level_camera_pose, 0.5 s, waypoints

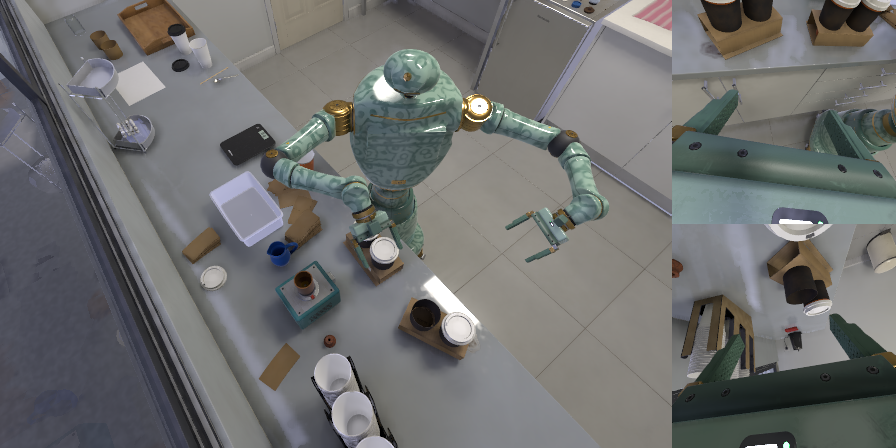R 92 950 428, 38 64 -67, 87 -1 49, 110. L 535 1011 486, -74 64 -21, -27 0 96, 110. Base. Camera 1199, -4 87 49, 100 5 0
R523738357538564433587499549110 L634753371426564479473500596110 B500500500

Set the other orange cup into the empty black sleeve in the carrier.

R523737357538564433587499549110 L634753372426564479473500596110 B475480348
